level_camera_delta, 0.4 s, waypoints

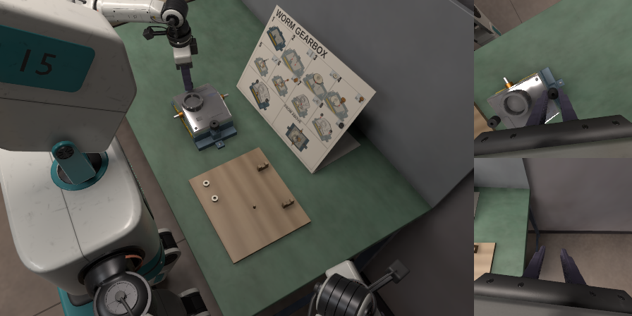R 249 770 151, 43 89 16, 35 0 -94, 40. L -173 858 844, 0 100 0, -18 0 98, 26. Base. Camera 936, -2 84 54, 100 2 0

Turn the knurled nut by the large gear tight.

R500500500 L500500500500501499514 B500500500
